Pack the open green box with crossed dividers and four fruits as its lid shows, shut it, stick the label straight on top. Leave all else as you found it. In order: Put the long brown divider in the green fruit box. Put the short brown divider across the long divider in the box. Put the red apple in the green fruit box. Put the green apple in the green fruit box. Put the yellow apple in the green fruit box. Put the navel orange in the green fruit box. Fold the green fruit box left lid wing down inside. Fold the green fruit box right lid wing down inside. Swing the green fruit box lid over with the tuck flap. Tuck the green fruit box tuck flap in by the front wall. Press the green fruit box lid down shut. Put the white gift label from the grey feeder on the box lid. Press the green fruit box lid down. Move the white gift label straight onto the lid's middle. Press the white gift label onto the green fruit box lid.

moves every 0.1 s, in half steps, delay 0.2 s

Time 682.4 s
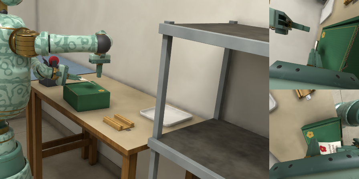C518 R461627683500600500413500451000e469568612 L435634689591521535482598489000e342614727

R461536560 L497530501e497500501
R465542551e471534553 L496530499500502500500
R475544536 L497522498
R485544521 L498518496
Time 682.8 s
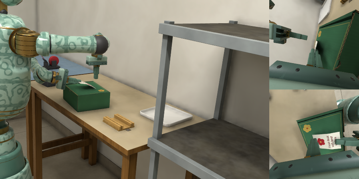C518 R456632692500600499413500451000e465572622 L434640689592521534482598489000e342615727

R492544512 L498516496
R498540503
R500532500
R498518499
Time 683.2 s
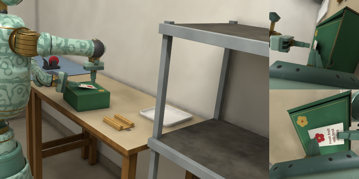C518 R451643699500600499413500451000e461579628 L434645689592521534482598489000e341616726

hold
hold
hold
hold
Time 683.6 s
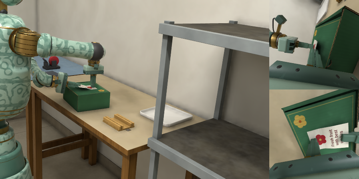C518 R451648699500600500413500451000e460581629 L434645689592521534482598489000e341616726

R500502500
R500504500
R498504499
R498506499 L498500499
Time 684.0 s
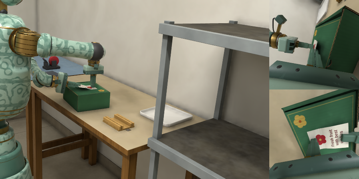C518 R451648700500600500413500451000e460581629 L434645689592521534482598490000e341616726

hold
hold
hold
L498494499
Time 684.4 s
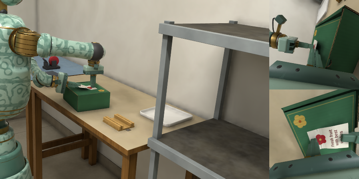C518 R451648700500600500413500451000e460581629 L434645689592521534482598490000e341616726

L500492500500500500510
L498492499
R500504500
hold
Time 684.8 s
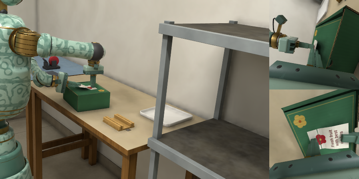C518 R451648700500600500413500451000e460581629 L434645689592521534482598490004e341616726

L497500501
L486500495
L472498488
L469496486
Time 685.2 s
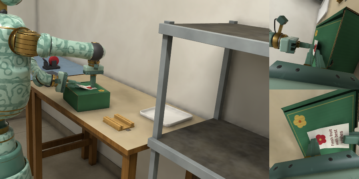C518 R451648700500600500413500451000e460581629 L434644689592521534482598490010e341616726

L472498488
L483498493
hold
hold
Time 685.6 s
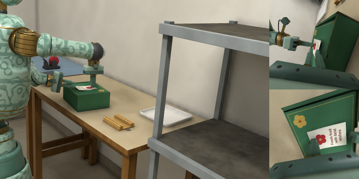C518 R451648700500600500413500451000e460581629 L427644686592521534482598490010e337619726

hold
hold
R500498500 L489492512500500500503e494488515
R497492498 L477482530500500500510
R479492485 L463470550
